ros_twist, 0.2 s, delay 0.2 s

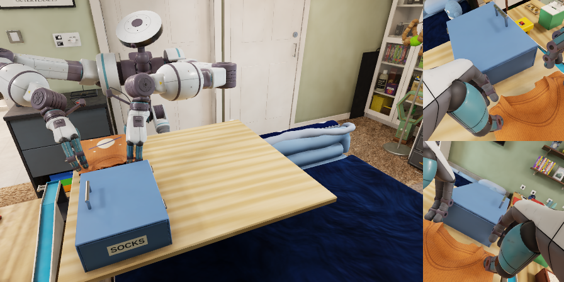R 839 -291 946, 24 20 -95, 95 13 27, 31, tips 21 32 153, 30 84 154, 6 84 154. L 829 -131 933, -25 -23 -94, -96 -2 26, 30, tips 22 -33 153, 30 -83 155, 6 -84 154. Base. Camera 1691 -99 1407, -85 27 -46, 32 95 -2

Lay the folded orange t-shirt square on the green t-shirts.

right_twist: {linear: {x: 0.008, y: 0.003, z: 0.000}, angular: {x: 0.00, y: 0.00, z: 0.00}}
right_gripper: {position: 0.031}
right_thumb: {thumb_x: 0.000, thumb_y: 0.000, thumb_z: 0.000}
right_index: {index_x: 0.000, index_y: 0.000, index_z: 0.000}
right_middle: {middle_x: 0.000, middle_y: 0.000, middle_z: 0.000}
left_twist: {linear: {x: 0.000, y: 0.000, z: 0.000}, angular: {x: 0.00, y: 0.00, z: 0.00}}
left_gripper: {position: 0.030}
left_thumb: {thumb_x: 0.000, thumb_y: 0.000, thumb_z: 0.000}
left_index: {index_x: 0.000, index_y: 0.000, index_z: 0.000}
left_middle: {middle_x: 0.000, middle_y: 0.000, middle_z: 0.000}
cmd_vel: {linear: {x: 0.000, y: 0.000}, angular: {z: 0.00}}
